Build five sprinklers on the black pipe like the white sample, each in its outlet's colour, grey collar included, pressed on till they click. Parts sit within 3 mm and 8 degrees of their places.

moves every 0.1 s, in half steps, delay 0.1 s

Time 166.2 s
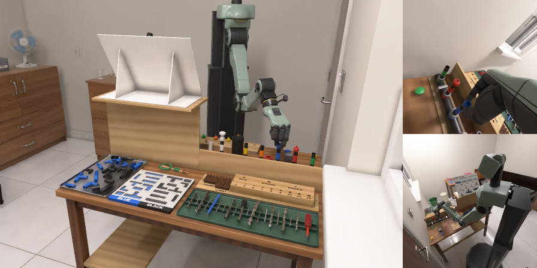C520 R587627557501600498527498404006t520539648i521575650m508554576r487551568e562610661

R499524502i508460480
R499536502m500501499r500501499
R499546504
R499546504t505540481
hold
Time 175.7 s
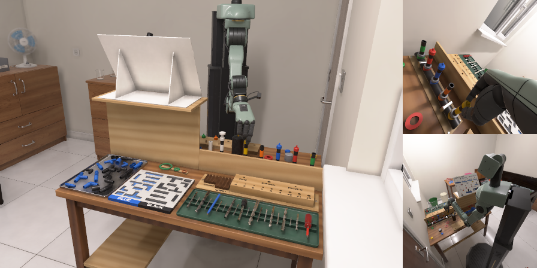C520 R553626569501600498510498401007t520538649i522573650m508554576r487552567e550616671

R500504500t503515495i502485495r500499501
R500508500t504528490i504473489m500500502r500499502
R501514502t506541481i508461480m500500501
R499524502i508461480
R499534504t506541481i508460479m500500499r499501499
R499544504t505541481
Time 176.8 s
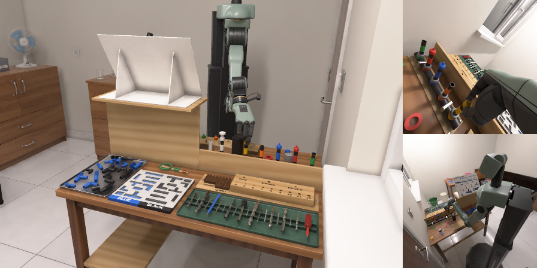C520 R553627569501600496510496401004t519540648i522573650m509554576r486552568e550617673

R499504498t501500500i501500500
R499500498t501500500i500501500
R498498501t501500500i500501500
R500496500i500501500
R500486500t500499500i500502500
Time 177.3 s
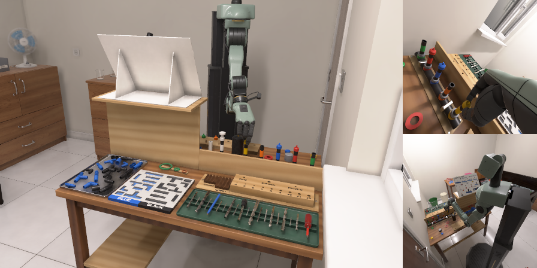C520 R553627569501600498510498401008t519537648i521575650m509554576r486552568e550616671

R498472501t500494500i499507500m500499503r500498503
R495454510500498500500t500489500i498510500m500497505r501497507
R491450526500496500500m500498509r501497508
R479470552500496500500t500495500i499504500m499499508r500499507
R470496577502494499500m499501507r500500505
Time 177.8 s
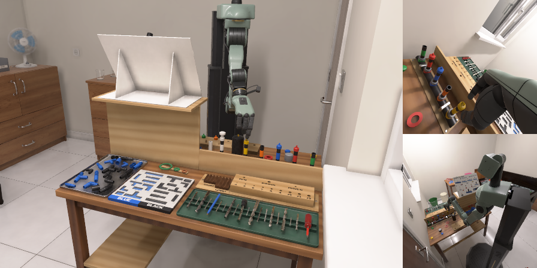C520 R552618571500600498512498401021t519528648i520585650m509551582r487549574e549615669

R465514589502492499500m500500503
R464526592502490499500m500501502r500500502
R466530591502490499500m500501502
R466530591502488501500
R466530591502486501500
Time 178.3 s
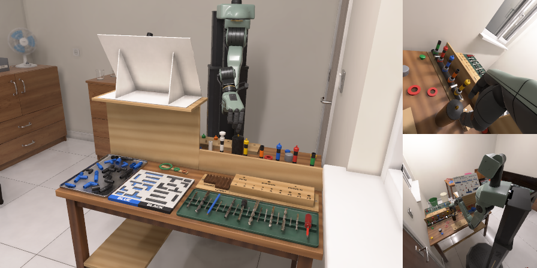C520 R542622597501600498520498402023t519527648i519586650m508552589r486549579e545624691

R466532591504486499500
R464532592504486499500
R464530592502486501500
R466530591502488501500
R466532591502488501500
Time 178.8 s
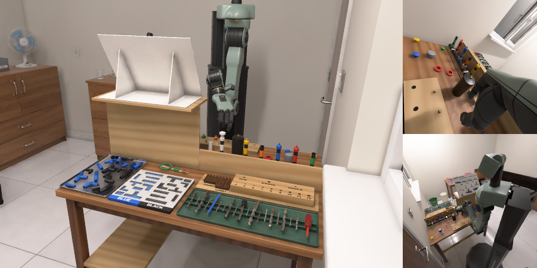C520 R532630622500600498533498406023t519527648i519586650m508552589r486549579e548628711

R465534589502488501500
R466540585504490499500
R474548568504492499500
R482552547502494501500
R491544526502496501500
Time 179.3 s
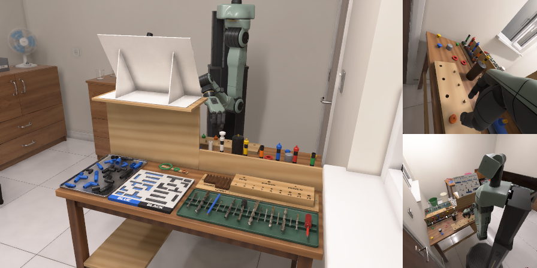C520 R525639643501600499541499409023t519527648i519586650m508552589r486549579e555628723

R497532511502496501500
R499516502
hold
R500500500
hold
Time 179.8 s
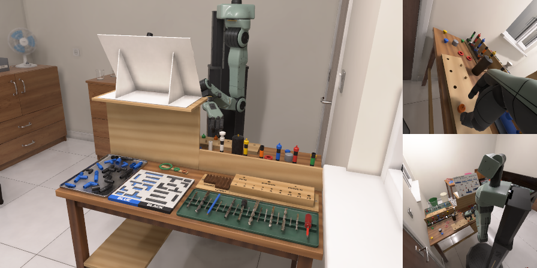C520 R523646646500600500544500410023t519527648i519586650m508552589r486549579e559628726

R500502500t500501500i500498500
R502516499t501504500i501495500
R502530499t500504500
R502532499t500504500i500494500
R500526500t500503500i500495500
R500514500t500503500i500495500
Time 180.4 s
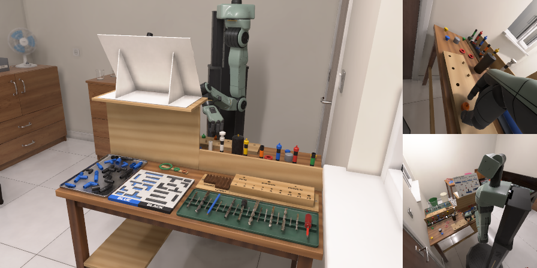C520 R524653646500600500544500410015t519532648i520580650m508552589r486549579e561628728

Rt500503500i501494500
Rt500503500i501494500
Rt500503500i501494500
Rt500504500i501494500
Rt500499500i501494500
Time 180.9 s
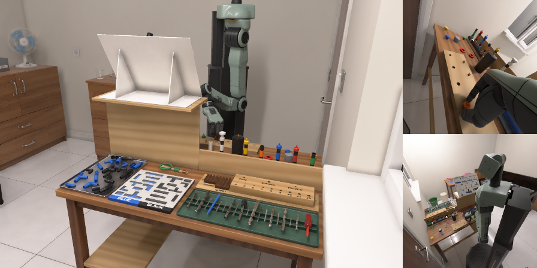C520 R524653646500600500543500410009t520535649i521573651m508552589r486549579e561628729

Rt500503499i500495498
Rt501508498i501492497m500500497r500500497
Rt501513497i501491496m500500496
Rr500500496
R500498500t501512497i501490497m500500496r500500497
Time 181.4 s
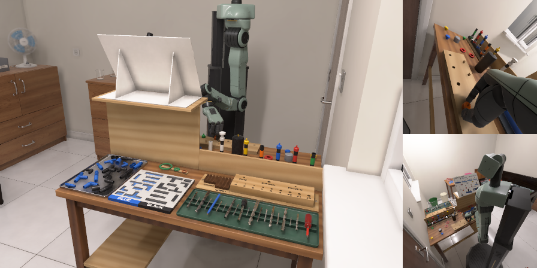C520 R524653646500600500543500410007t519535648i521571650m508553586r486549576e561628729

R500490500i502489497m500500496r500500497
R500478500m500500496r500500497
R499468498m500500496r500501497
R502460493500502500500
R512448478500504500500m500500496r500501497
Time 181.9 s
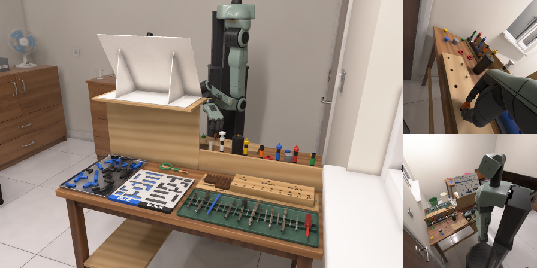C520 R524648646500600500543500410007t519536648i522571650m508553581r486549572e560628727

R523438458
R534444438500504500500m500500497r500501497
R542454423t502512497m500501498
R547460416499504498500
R547464416499506498500
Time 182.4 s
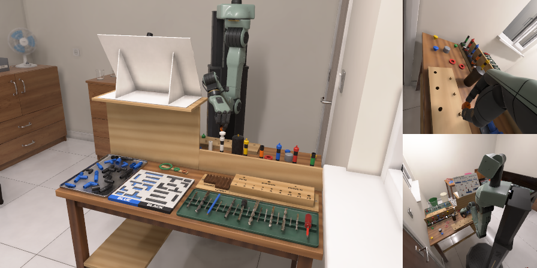C520 R534632628499600501539501408007t519536648i522571650m508554576r486551568e549628713

R547466416499508498500
R547464416498508501500
R547466416498508501500
R547466416499510498500
R547464416499510498500
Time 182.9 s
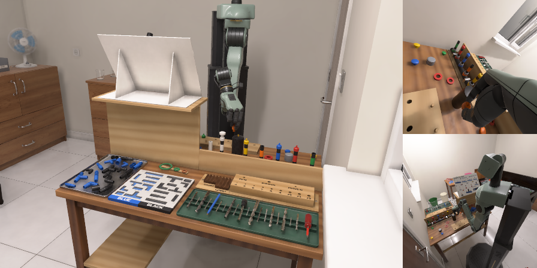C520 R545624607499600501533502406008t519536648i522571650m508554576r486551568e546625696

R547464416498508501500
R547466416498508501500
R547466416498508501500
R547470416498508501500
R546474414498508501500
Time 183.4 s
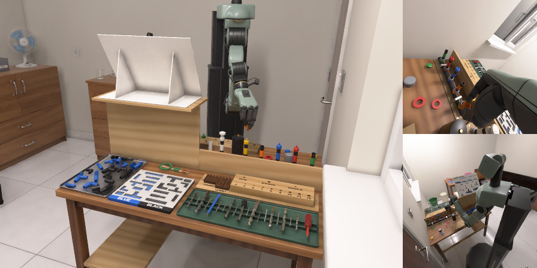C520 R558614584499600502525502403008t519536648i522571650m508554576r486551568e549617674

R546490414498506501500
R545508418498504501500
R534532438498504501500
R519550459
R507550481498504499500
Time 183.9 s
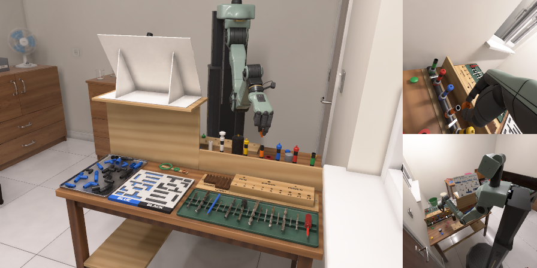C520 R571617563499600502520503402008t519536648i522571650m508554576r486551568e556609660

R501536496
R498520501
hold
hold
hold
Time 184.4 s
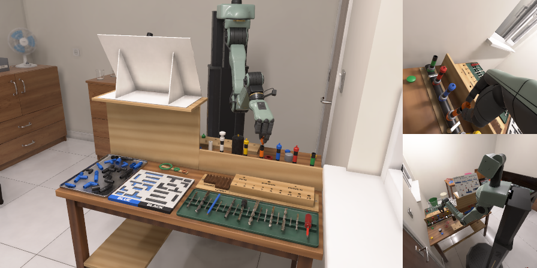C520 R571622562499600501519501402008t519536648i522571650m508554576r486551568e556610662

R498506501
R498510501
R501514502t503512497r500501499
R501516502
R500516500
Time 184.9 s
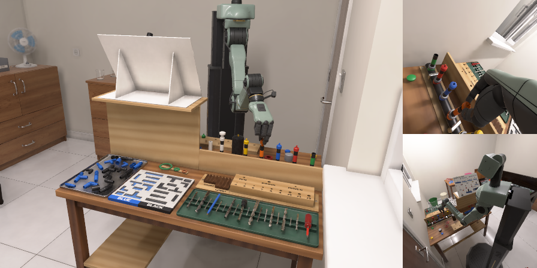C520 R571624562499600501519502402008t520536648i522571650m508554576r486551568e556611663

R500514500
R500508500
hold
R500502500
hold
Rt502516496i502486495r500500501
R500504500t504529490i505473489m500500502r500499502
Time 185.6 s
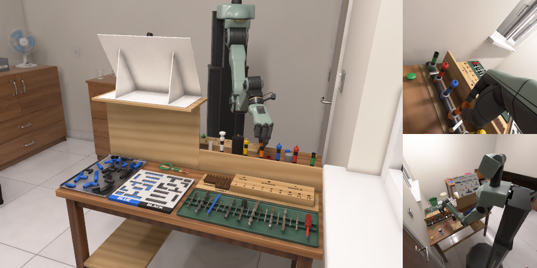C520 R571627562499600501519501402008t520536648i522571650m508554576r486552567e556612664

R500508500t506541481i508461479m500500501
R500514500t505542481r500499500
R501524502i508460479m500500499r500501499
R499536502
R499546502t505541482i509459478m500500499
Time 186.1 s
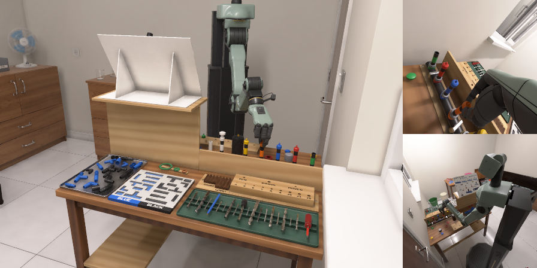C520 R570627562500600500519500402005t520538648i522570650m508554577r486552568e556612665

R501546502
R501546502
hold
hold
R500530500t502522493i504478491
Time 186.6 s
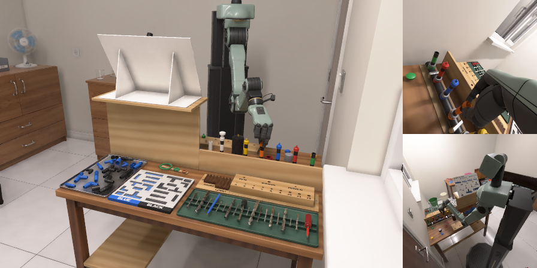C520 R570627562500600499519499402005t520538648i521571650m508554576r486552568e556613666

R500514500t500499500i500499500
R499506498i500501500
R499500498
R500498500t500501500i500501500
R500494500t500500499
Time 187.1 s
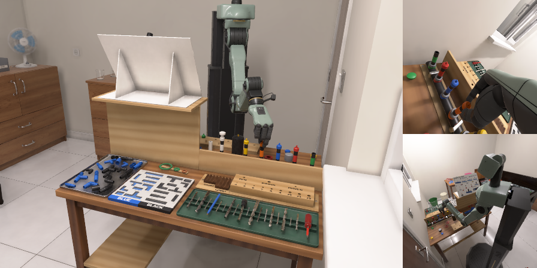C520 R571627562499600501519501402010t519535648i521573650m508554576r486552568e556612664

R500484500t500497499i499505499m500500501r500500501
R498468501t500493500i498511499m500501504r500498505
R493448510t500490501i498513500m500500506r500497508
R484438523t500494501i499509500m500499509r500497508
R464454550i500503500r500499506
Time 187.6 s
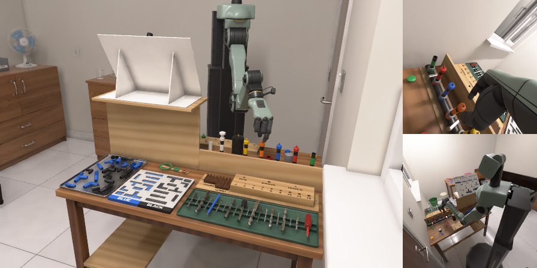C520 R569618564499600501519501402023t519527648i520584650m508554581r486549574e556611662

R448480571m500500503r500500504
R442504581t500501500m500500503
R441518584
R439526584
R439528584m500500502
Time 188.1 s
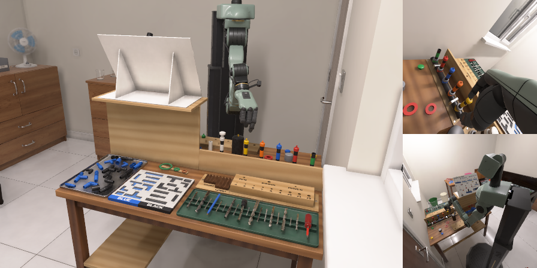C520 R553617586499600500519500402024t519527649i520586650m508553588r486549579e549619676

R441528584
R441528584
R441530584502500499500
R441528584
R439528584
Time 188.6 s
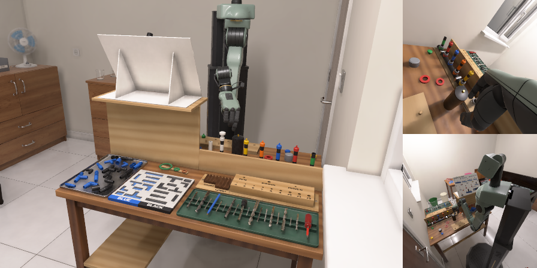C520 R537624609500600500519500402024t519527649i520586650m508553589r486549579e545626697

R439528584
R441528584
R441528584500500500500
R441528584
R441528584
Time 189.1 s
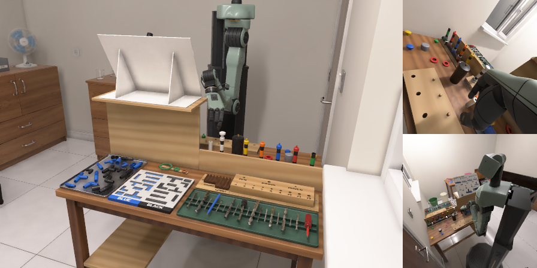C520 R521631632500600499519499402024t519527649i520586650m508553589r486549579e549628715

R440532582
R444536579
R454546565
R468552547
R481546526
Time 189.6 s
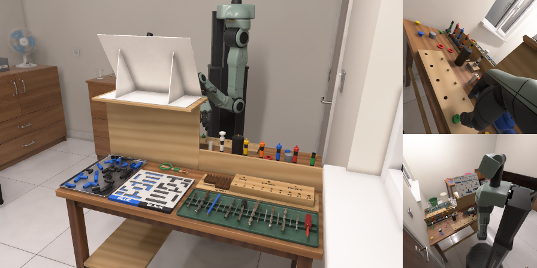C520 R508640650501600499519499402024t519527649i520586650m508553589r486549579e555628722

R493532510
R499518502
hold
hold
hold
R501514502t500503500i500498500
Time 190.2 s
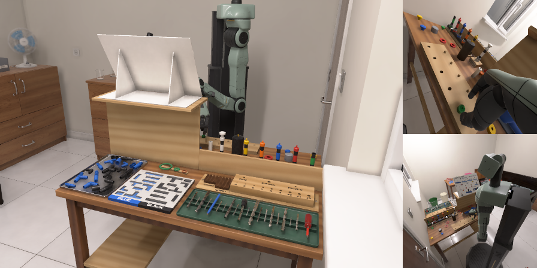C520 R506646652500600500519500402024t519527649i520586650m508553589r486549579e558628724

R503530503t500504500i500496500
R502532501t500504500
R500526500t500504500i500496500
R500516500t500504500i500496500
Ri500496500
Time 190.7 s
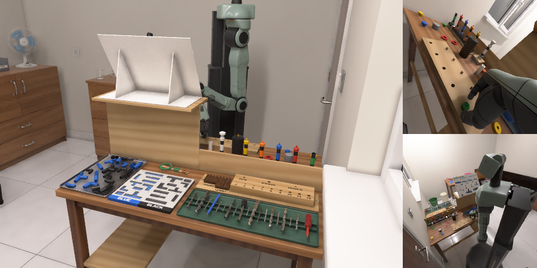C520 R506653652500600500519500402017t520531648i520582650m508553589r486549579e561628726

Rt500503500i501496500
Rt500503500i501496500
Rt500504500i501496500
Rt500504500i500496500
Rt500499500i500496500
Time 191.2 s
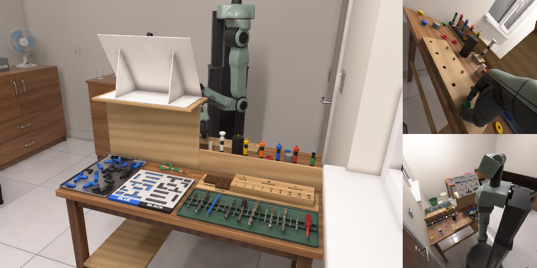C520 R506653652500600500519500402009t520536649i521576650m508553589r486549579e562628726

R500500500i500496500
Rt500503499i500499499
Rt501509498i501496498m500500498r500500499
Rt501513497i501492497m500499496r500500496
Rt501512497i502490497
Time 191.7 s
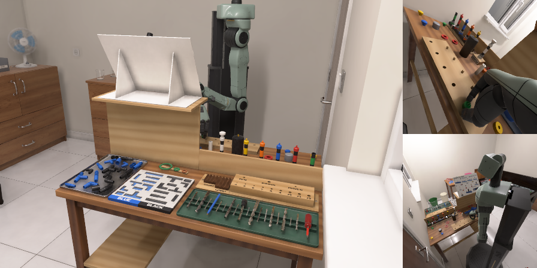C520 R506653652500600500519500402008t520536648i521574650m508553589r486549579e562628726

Rm500500496r500500497
Rm500500496r500500497
Rm500500496r500500497
Rm500500496r500501497
Rm500500496r500501497
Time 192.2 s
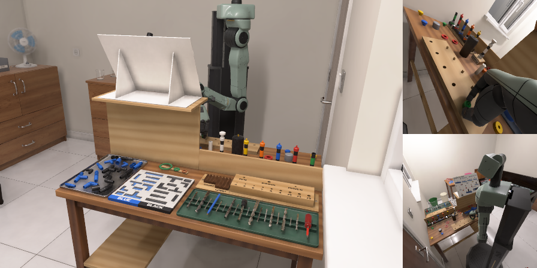C520 R506653652500600500519500402006t520538648i522574649m508552582r486549573e562628726

R500498500
R500488500m500500497r500501497
R500478500
R502470499m500501498r500501497
R505462496
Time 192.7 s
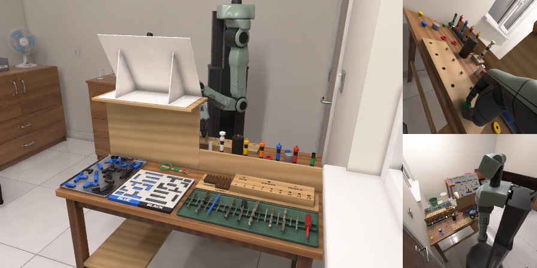C520 R506650652500600500519500402006t520538648i522574649m509552577r486551569e560628725

R516446483
R532436468
R551444452
R564458440
R571472434
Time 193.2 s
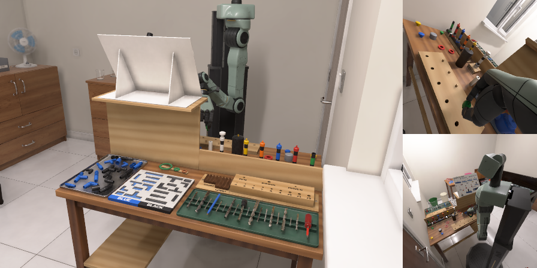C520 R515635644499600500519500402006t520538648i522574649m508553576r486551567e554628721

R571482434
R572486431
R574486431
R575486428
R577486426
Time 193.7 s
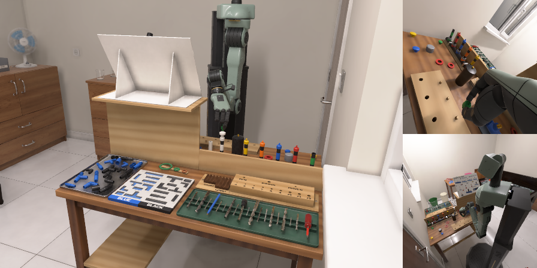C520 R535630625499600501519501402006t520538648i522574649m508553576r486551567e550628713

R578486425
R579486427
R579484427497500497500
R578484425
R577486426
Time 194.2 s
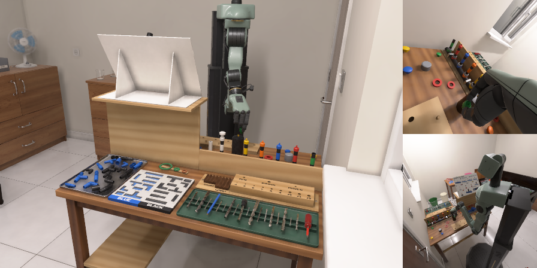C520 R557626605500600500518500402006t520538648i522574649m508553576r486551567e552625695

R577486426
R578486425
R578484425
R577484426
R577486426
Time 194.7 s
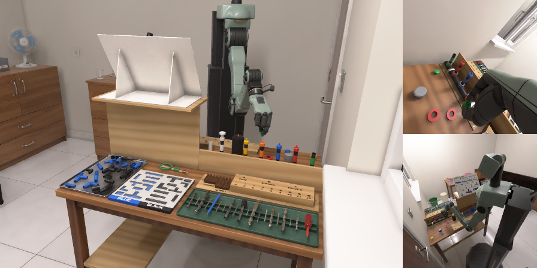C520 R579621585501600500518500402006t520538648i522574649m508553576r486551567e560618676

R577486426
R577486426
R576486424496500499500
R576486424
R577486426
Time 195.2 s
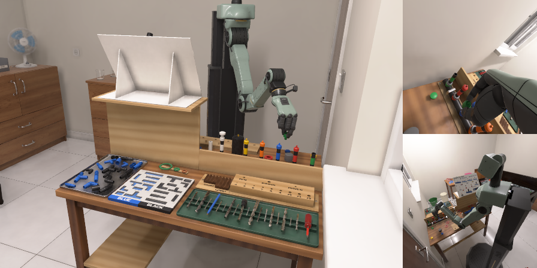C520 R601617564501600500519499402006t520538648i522574649m508553576r486551567e571607660

R577488426
R570502432
R558520442
R536532460
R513532482
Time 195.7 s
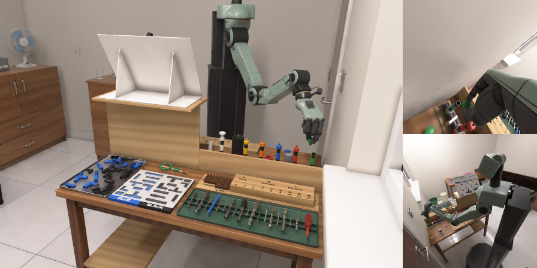C520 R619617548501600500519500402006t520538648i522574649m508553576r486551567e580595650

R502524493
R498514499
hold
hold
hold
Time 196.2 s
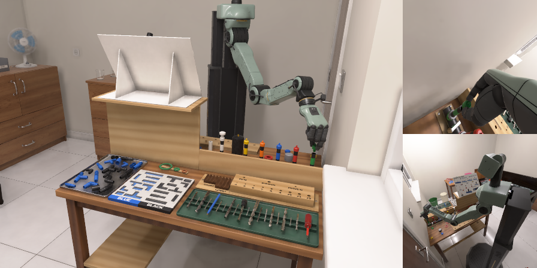C520 R621622545501600499519498402006t520538648i522574649m508553576r486551567e581595650

R500504500
R500510500501500502500
R500514500
R500516500
R501516502
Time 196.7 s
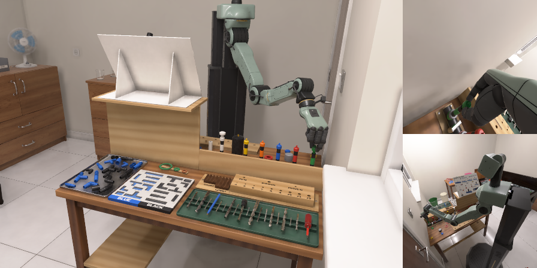C520 R621625545500600499519499402006t520538648i522574649m508553576r486551567e581595650

R500514500
R500508500
hold
hold
R500504500t502514496i501486496r500500501
R499508502t504527490i504474490m500500501r500500502
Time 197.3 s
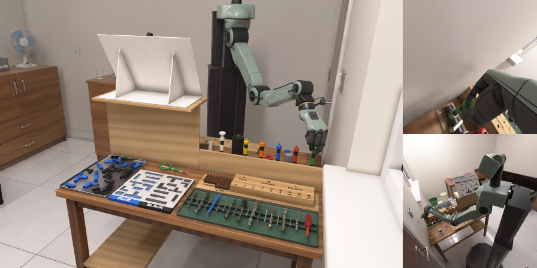C520 R621627545500600499518499402006t520538648i522574649m508553576r486551567e580596650

R499514502t505540482i507462481
R499524502500500500500t505540482r500501500
R499536504i507462481m500501499
R499546504
R499548502r500500499
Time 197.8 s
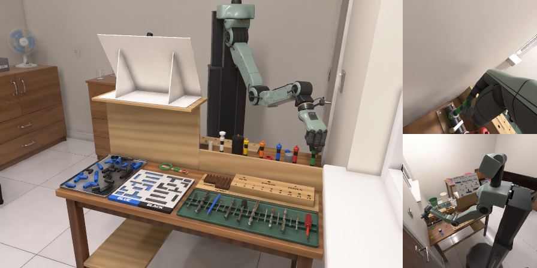C520 R621627545501600497518497402004t520540648i521573649m508554577r486552568e580597651

R499546502
hold
hold
R499530502t502520493i504479493
R500514500t500499500i500499500
R500506500i499500500
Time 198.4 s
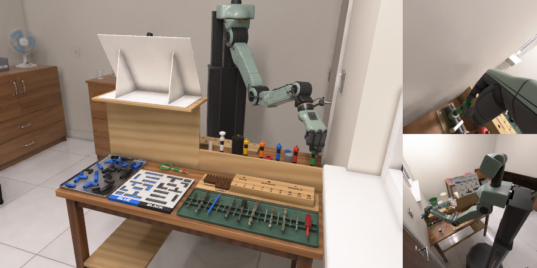C520 R621627545501600497518497402005t520540648i522574650m509554576r486552567e580597651

R500500500i499501500
R500498500t500501500
R500496500t500500499i500501500
R500484500t500496500i499504500m500500501r500500501
R500468500t500489500i499510499m500501504r500498505
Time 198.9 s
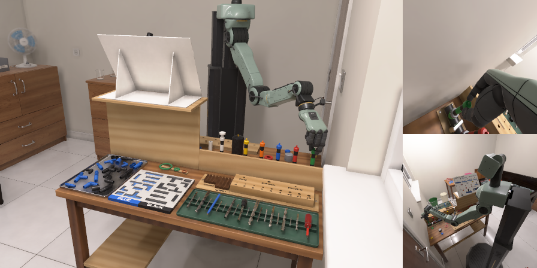C520 R621626545500600499519498402010t520537647i521577650m509554576r486552568e580596651

R501444504500498500500t500486501i499513500m500498508r500497508
R501428510500496500500t500490501i499509500m500496507r500497508
R500436523500496500500m499498508r500499506
R503462539502494501500m499500506r500500504
R505506555502492501500r500500503
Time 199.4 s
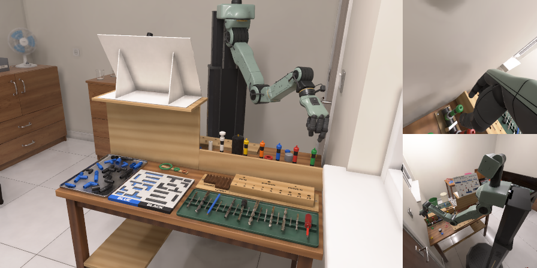C520 R621612549501600498521498402027t519524649i519589650m508551586r486549577e581594649

R505546561502492501500m500501502
R503578553502492501500
R503592539502490499500
R503600524502490499500
R500600515500492500500
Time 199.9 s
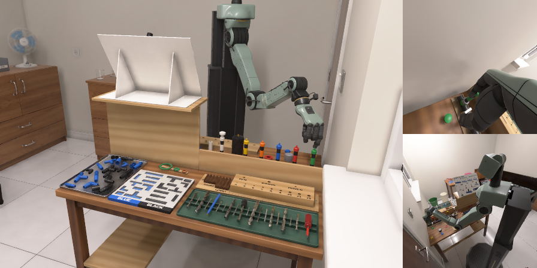C520 R623631563500600500530500405028t520523649i519589650m508552589r486548580e577607663

R501592510500494500500
R500576506500494500500
R501554502500494500500
R498534501
R498516501
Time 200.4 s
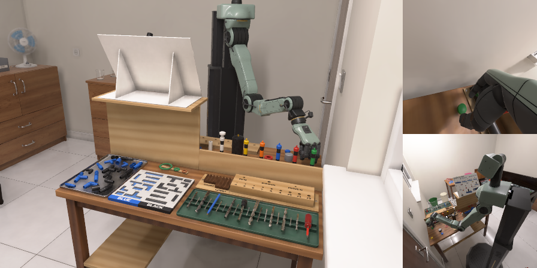C520 R623649564500600500535500406028t520523649i519589650m508552589r486548580e575611667

hold
hold
R500512500t500502500i500499500
R500526500t500505500i500496500
R500528500
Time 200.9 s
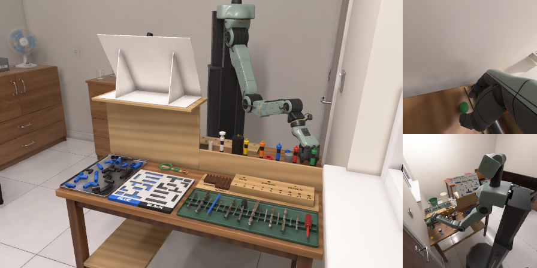C520 R623652564500600500535500406027t520524649i519589650m508552589r486548580e575612668

R502520499t500505500i500496500
R500512500t499504500i500496500
Rt499504500i500496500
Rt500504500i501496500
Rt500504500i500496500
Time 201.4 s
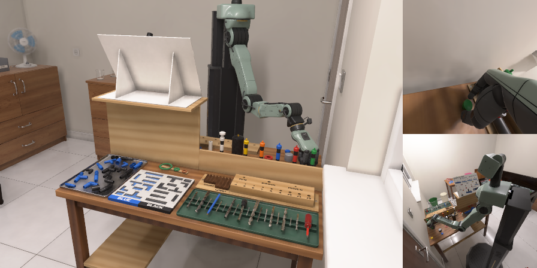C520 R623656564500600500535500406017t519531649i520583650m508552589r486548580e574612669

Rt500504500i500496500
Rt500504500i500496500
Rt500504500i500496500
Rt500501500i500498500
R500498500t501505498i501495498m500500499r500500498
R500486500t501509497i502490497m500500496r500500496
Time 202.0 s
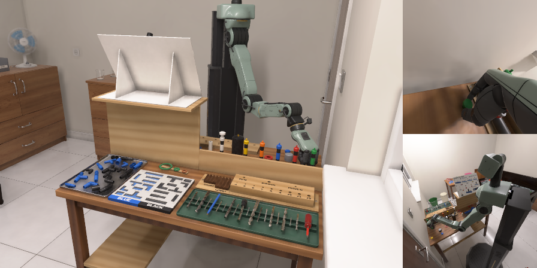C520 R623656564500600500535500406011t519535649i520579650m508552589r486548579e574612669

R500470500500498500500t501511497i502490497
R501452502500496500500m500500496r500500496
R501440504m500500496r500500497
R500432500m500500496r500500497
R496426495m500500496r500501497
